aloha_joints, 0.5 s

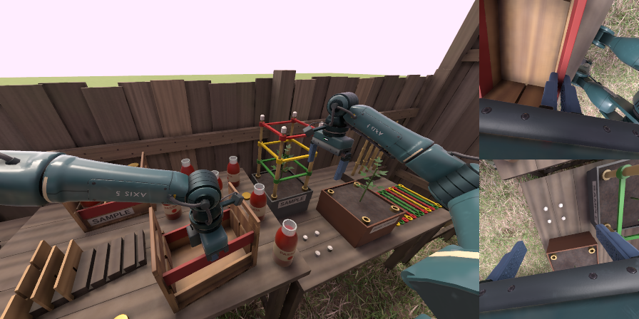R joints 76 67 -55 84 -98 112 -76, 460 -459 264, -1 0 -100, 100 0 -1, 110. L joints 105 6 -109 103 -79 70 11, 357 -42 155, 0 0 -100, -99 -15 0, 7. Torso joints 411. Base. Camera 115 -30 564, 82 -29 -50, -33 -94 0
[1.831, 0.106, -1.899, 1.804, -1.376, 1.223, 0.200, 0.06, 1.333, 1.171, -0.966, 1.470, -1.705, 1.950, -1.329, 1.00, 0.411, 0.000, 0.000, 0.000]

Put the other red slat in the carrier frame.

[1.769, 0.085, -1.954, 1.790, -1.446, 1.172, 0.219, 0.00, 1.333, 1.171, -0.966, 1.470, -1.705, 1.950, -1.329, 1.00, 0.411, 0.000, 0.000, 0.000]
